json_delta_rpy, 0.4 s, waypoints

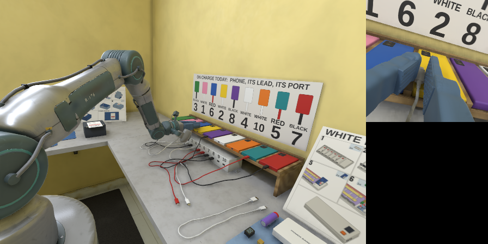R 565 628 130, 95 32 -3, 32 -95 0, 10. Base. Camera 275 -291 426, 21 94 -28, 98 -21 4

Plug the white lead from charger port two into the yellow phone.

{"arm": {"position": {"x": -4.3, "y": -2.2, "z": -11.3}, "rotation": {"roll": -0.2, "pitch": -0.3, "yaw": 0.1}, "grip": 0.15}}
